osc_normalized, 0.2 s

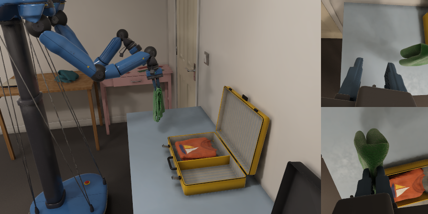R 649 -82 310, 14 -1 -99, 99 0 14, 10. L 597 131 426, 57 -10 -82, -17 -98 0, 39. Base. Camera 461 -1555 831, 13 91 -40, 99 -15 -4

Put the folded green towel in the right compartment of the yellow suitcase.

[0.000, 0.000, 0.000, 0.000, 0.000, 0.000, 0.88, 0.000, 0.000, 0.000, 0.000, 0.000, 0.000, 0.18, 0.095, -0.208, 0.000]
